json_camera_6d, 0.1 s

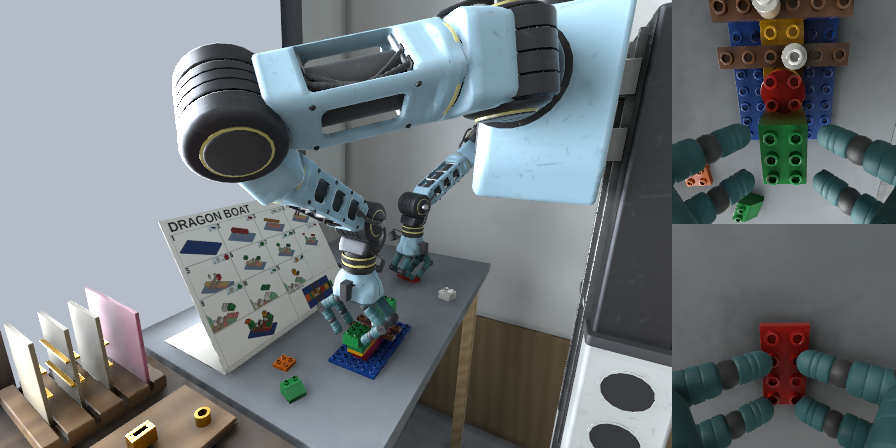R 217 160 998, 1 97 26, 81 -16 56, 14, tips 19 -15 109, 19 16 109, -19 15 110, -19 -15 109. L 38 204 628, -1 96 28, 83 17 -54, 41, tips 19 29 113, 19 -29 113, -19 -28 113, -19 28 113. Base. Camera 421, 0 -97 -26
{"right": {"position": [0.217, 0.160, 0.998], "rotation": [-0.580, -0.209, 0.787, 0.815, -0.157, 0.558], "gripper": 0.014, "thumb": [0.019, -0.015, 0.109], "index": [0.019, 0.016, 0.109], "middle": [-0.019, 0.015, 0.110], "ring": [-0.019, -0.015, 0.109]}, "left": {"position": [0.038, 0.204, 0.628], "rotation": [0.561, -0.228, 0.796, 0.828, 0.167, -0.536], "gripper": 0.041, "thumb": [0.019, 0.029, 0.113], "index": [0.019, -0.029, 0.113], "middle": [-0.019, -0.028, 0.113], "ring": [-0.019, 0.028, 0.113]}, "base": [0.000, 0.000, 0.000]}

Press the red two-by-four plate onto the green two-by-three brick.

{"right": {"position": [0.200, 0.143, 0.970], "rotation": [-0.679, -0.187, 0.710, 0.734, -0.181, 0.655], "gripper": 0.000, "thumb": [0.019, -0.007, 0.103], "index": [0.019, 0.003, 0.101], "middle": [-0.019, 0.002, 0.100], "ring": [-0.019, -0.003, 0.100]}, "left": {"position": [0.007, 0.191, 0.619], "rotation": [0.562, -0.227, 0.795, 0.827, 0.162, -0.538], "gripper": 0.041, "thumb": [0.019, 0.029, 0.113], "index": [0.019, -0.028, 0.113], "middle": [-0.019, -0.029, 0.113], "ring": [-0.019, 0.029, 0.113]}, "base": [0.000, 0.000, 0.000]}
